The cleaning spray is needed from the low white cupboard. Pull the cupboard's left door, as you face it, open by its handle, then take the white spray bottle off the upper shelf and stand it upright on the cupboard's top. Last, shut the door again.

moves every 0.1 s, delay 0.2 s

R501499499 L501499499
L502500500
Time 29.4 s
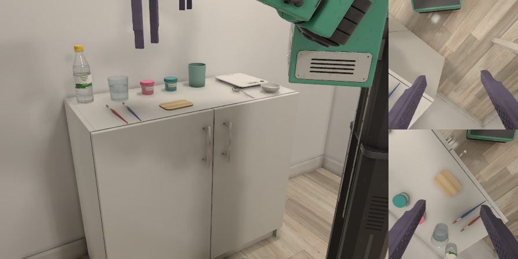C522 R494512538500600500476500403080e567467535 L475527437500600500476500403080e504485373

L504503504502499499500
L508508511504498496500
L514513517506497493500
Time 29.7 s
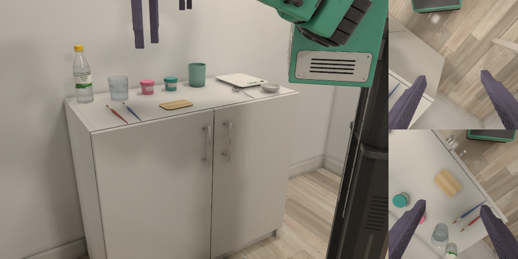C522 R494512538500600500476500403080e567467535 L476527437500600500476500403080e503485373

L519517525508496490500
L526520531510494487500
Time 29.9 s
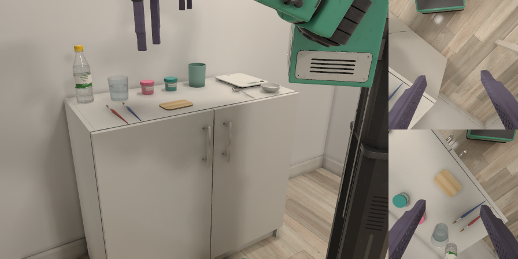C522 R494512538500600500476500403080e567467535 L477530440504600504478504403080e502487373

L533521537512491483500
L541520541514489478500
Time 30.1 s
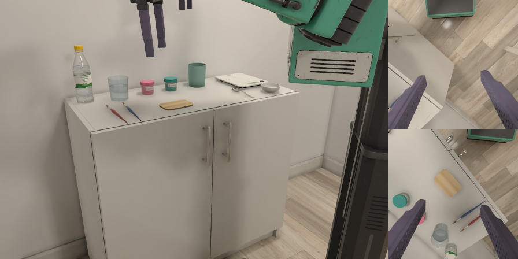C522 R494512538500600500476500403080e567467535 L482534446512599510482512402080e501491375

L547516544514486474500
L551510547513483469500
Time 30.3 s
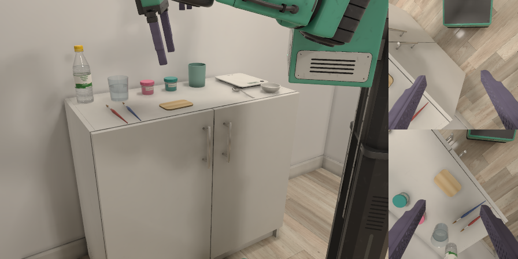C522 R494512538500600500476500403080e567467535 L489538455524595520492523403080e499496376

L553502548511480463500
L552494547509478458500e500548508
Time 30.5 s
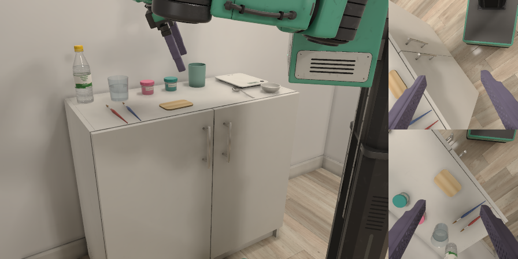C522 R494512538500600500476500403080e567467535 L499542464540586532508532406080e498503378

L547485545506476453500
L539477542503475447500
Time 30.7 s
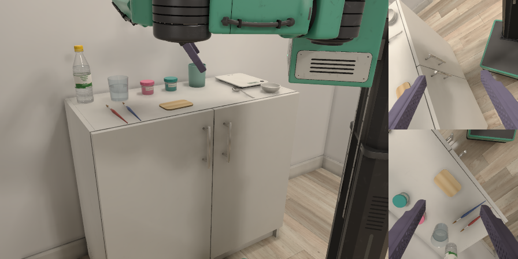C522 R494512538500600500476500403080e567467535 L511542475556569545531533411080e498513379

L527473538499475443500
L514472534495476439500e519551502
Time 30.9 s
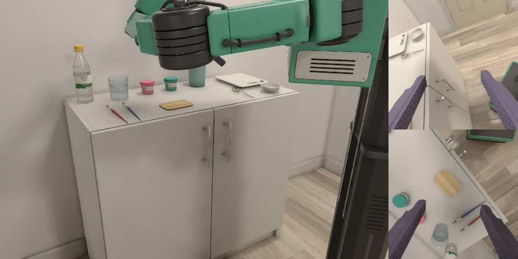C522 R494512538500600500476500403080e567467535 L520538485568545558556520420080e499523380

L500476529491478436500e525551502
L488483525489481434500
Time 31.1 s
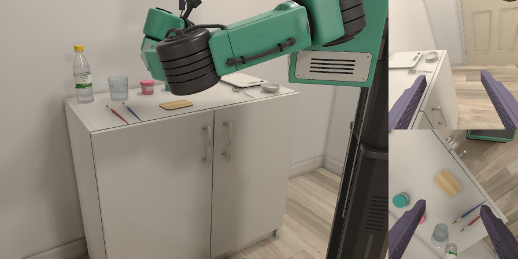C522 R494512538500600500476500403080e567467534 L525532493569517570572490431080e503533381

L479494521487484432500
L474508516486487431500
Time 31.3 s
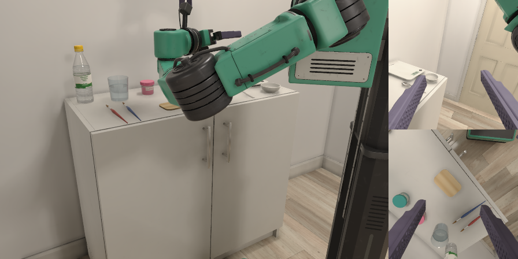C522 R494512538500600500476500403080e567466535 L524528499560491580567451444080e509543381

L473520512486490432500
L475532508486492434500
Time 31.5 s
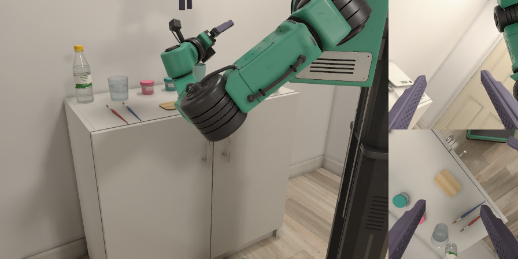C522 R494512538500600500476500403080e567467535 L519528503542474587538418457080e516551381

L480540505487494437500
L488546502488496440500
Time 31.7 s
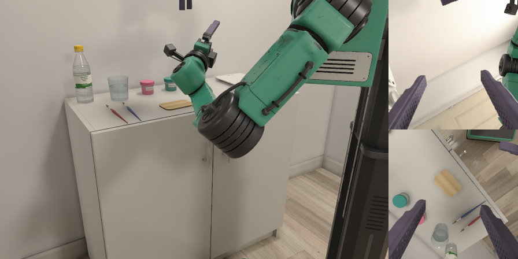C522 R494512538500600500476500403080e567467535 L513533506521467592496406467080e524557380

L496549500489497444500
L503548498490498449500
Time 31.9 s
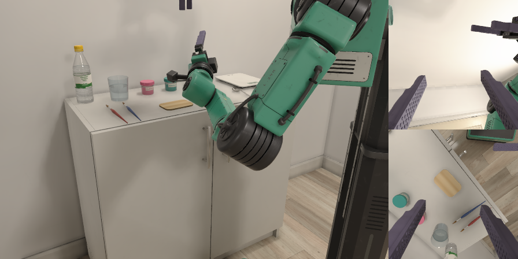C522 R494512538500600500476500403080e567467535 L509542507504471595455414475080e532562380

L508544497492499455500
L512539496493499461500
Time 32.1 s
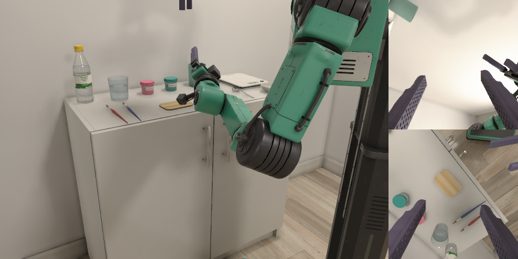C522 R494512538500600500476500403080e567467535 L509553507492479597424438480080e540565379

L514532496495500467500
L513525496496500474500
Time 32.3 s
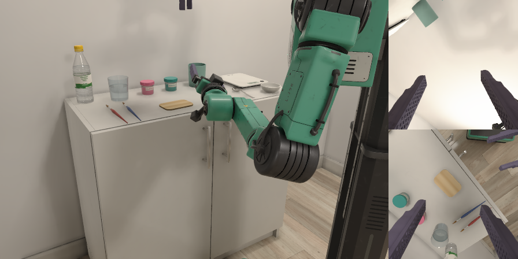C522 R494512538500600500476500403080e567467534 L510562506486488598408464482080e547567378

L511518497497500482500
L508511498498500489500
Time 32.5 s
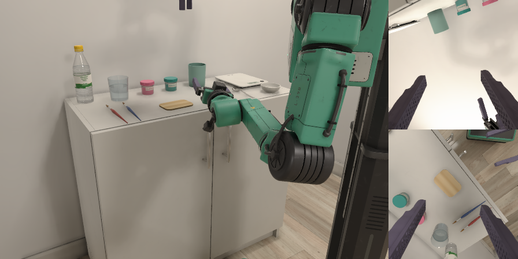C522 R494512538500600500476500403080e567467534 L513569506484495599402486483080e551567378

L504504499499500495500
L501500499
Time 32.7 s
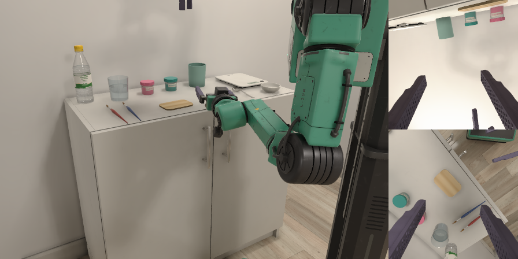C522 R494512538500600500476500403080e567467534 L516572505484499599401497484080e554568378

hold
L500499499500500500500
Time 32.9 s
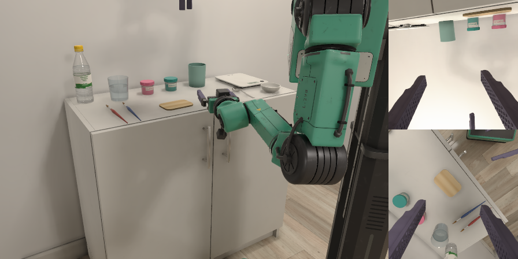C522 R494512538500600500476500403080e567467534 L516573505483500599401500483080e554568378

L501499499
R502499500
R504498503501501500500
R508497509501504501500
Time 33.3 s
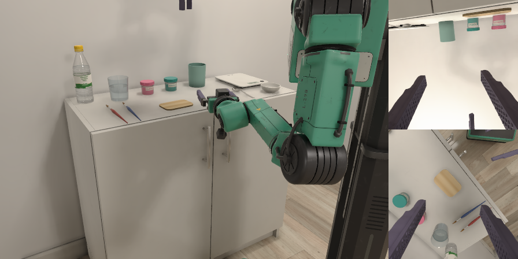C522 R494512538500600500476500403080e567467535 L516573505483500599401500483080e554568378

R513496515502506501500
R518496521502508502500e517502505
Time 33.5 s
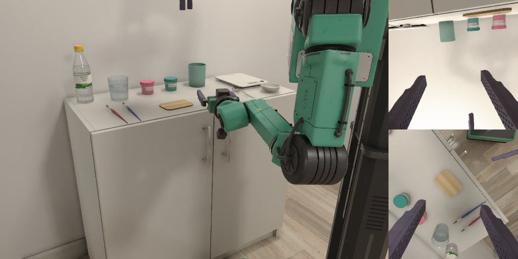C522 R495512539500600500475500403080e569467535 L516573505483500599401500483080e554568378

R523497524502510502500e521503506
R527498527502511502500e524506508
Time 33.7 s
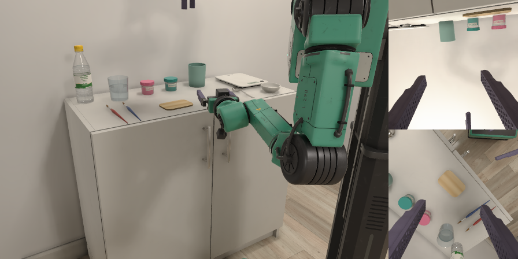C522 R498511543499600502470501405080e572467537 L516573505483500599401500483080e554568378

R530502528502512502500e526509510
R531506526501513502500e527512510
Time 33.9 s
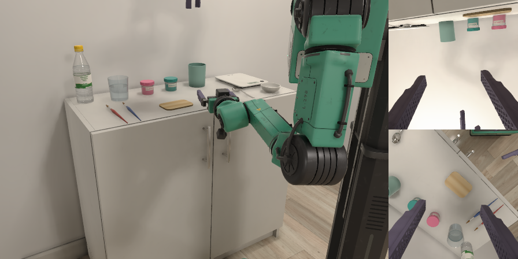C522 R503511549497600503462502407080e578469538 L516573505483500599401500483080e554568378

R531511523500513501500e527517510
R529516518499512501500e526522511
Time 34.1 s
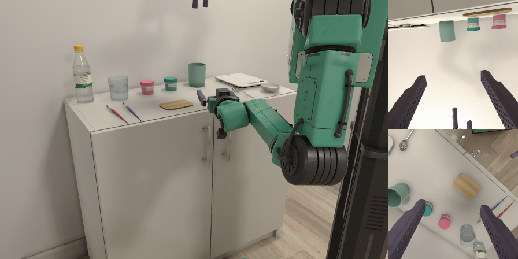C522 R510512555496600504454502411080e585472541 L516573505484500599401500484080e554568378

R525521511497511501500e524527511
R519524504496508502500e519531511
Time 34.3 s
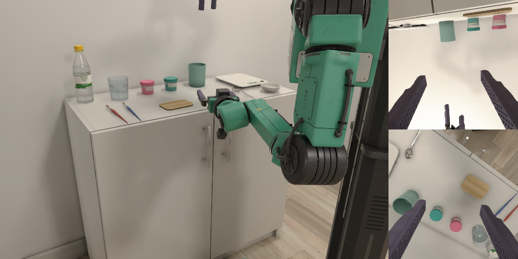C522 R516515560495600504446500416080e590477543 L516573505484500599401500484080e554568378

R511527496496505502500e515533510
R503527487497503502500e507534510
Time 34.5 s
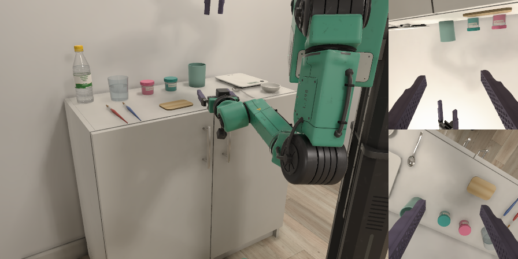C522 R521520562494600501440497420080e595484546 L516573505484500599401500484080e554568378

R494525479497500502500e498536510
R486521472498497503500e491534509
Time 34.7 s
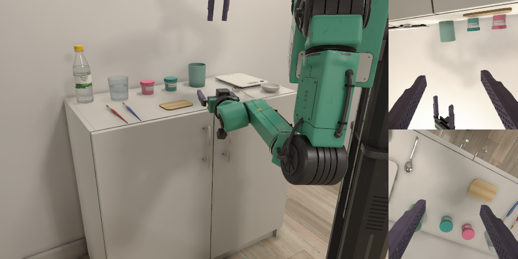C522 R522526561491600498437493422080e597491548 L516573505483500599401500483080e554568378

R481516466500494503500e485531507
R477510462501492504500e480528506
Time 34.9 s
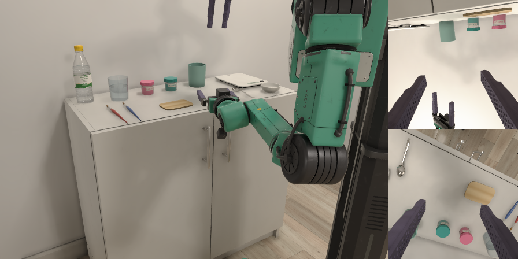C522 R520531557490599496438491422080e595498550 L516573505483500599401500483080e554568378

R475505459502491505500e476522504 Le499498500
R475499458504490506500e474516503
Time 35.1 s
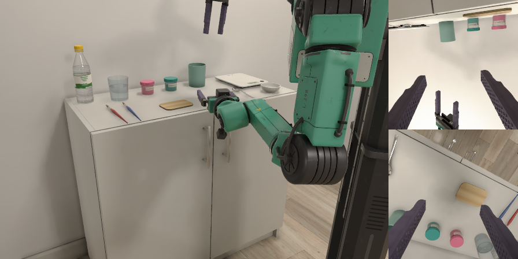C522 R515535549487599496442490419080e591505551 L516573505483500599401500483080e554568378

R477494458506490507500e472511501
R480491460506490507500e474505500
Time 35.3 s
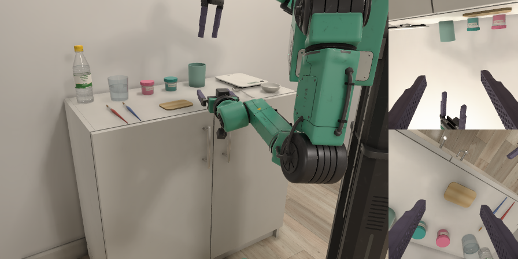C522 R510536540484599497449489415080e585508552 L516573505483500599401500483080e554567378

R483489463506490507500e474501498
R486489466506491506500e477497498
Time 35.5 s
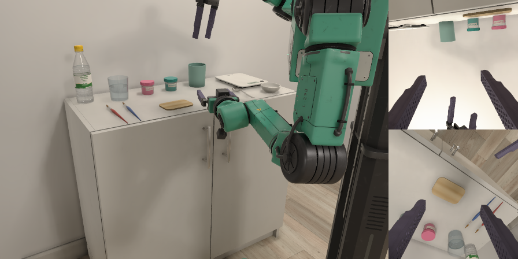C522 R505534532479598501455491411080e579510552 L516573505483500599401500483080e554568378

R489490470506492506500e479497497
R492490476506494505500e484495498
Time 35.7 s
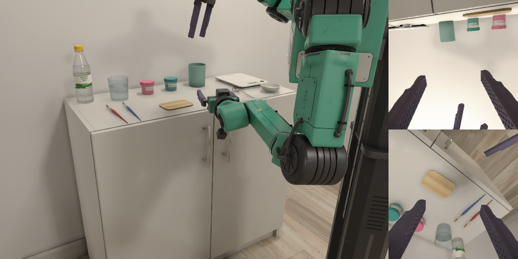C522 R501532524474597504462494408080e574509551 L516573505483500599401500483080e554568378

R495492481505495504500
R497494487503497503500
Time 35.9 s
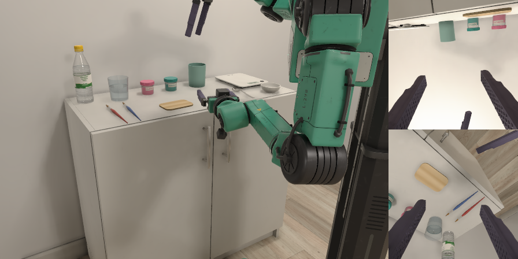C522 R499530518470595507468497405080e570509550 L516573505483500599401500483080e554568378

R499497492501498502500
hold
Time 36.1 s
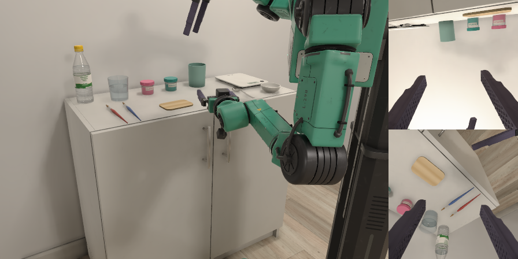C522 R498529515467594510471500404080e568508550 L516573505483500599401500483080e554568378

hold
hold
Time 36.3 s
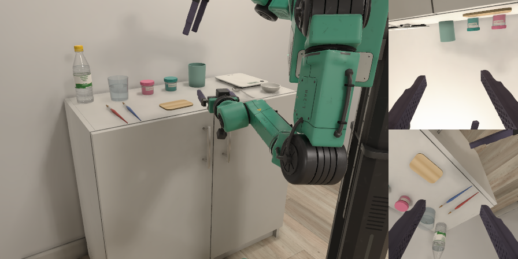C522 R497528513466594510472500404080e567508550 L516573505483500599401500483080e554568378

hold
hold
R502498498
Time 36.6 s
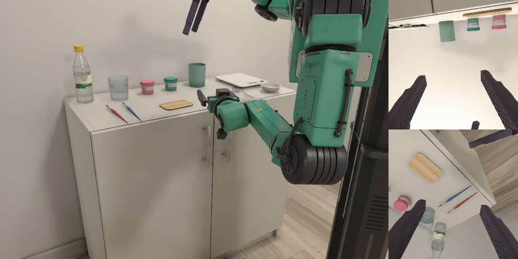C522 R497528514466594510472500404080e567508550 L516573505483500599401500483080e554568378

hold
hold
hold
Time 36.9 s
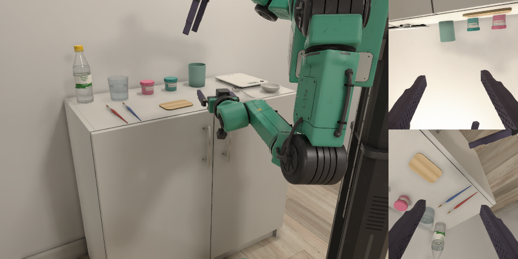C522 R498528513466594510472500404080e567508550 L516573505483500599401500483080e554568378

R501500498 L501501499
R501504498e500502500 L501504499e499505500
R501509499e500508500 L500508499e499510500
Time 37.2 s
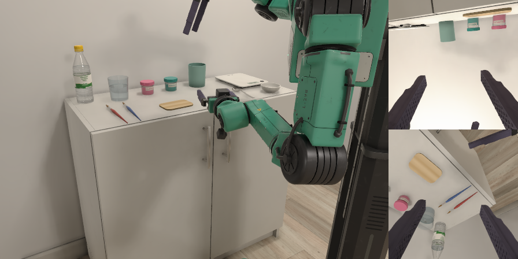C522 R498528513466594510472500404080e567508550 L516573505483500599401500483080e554568378

R501513499e500514500 L500513499e500515500
R500517499e499518500 L501517499e500518500
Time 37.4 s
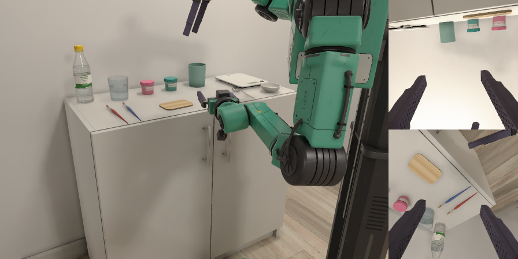C522 R498530513466594510472500404080e568510550 L516575505483500599401500483080e554570378

R501521499e500521500 L501521499e499520500
R501525499e502522501 L500525499e498521500
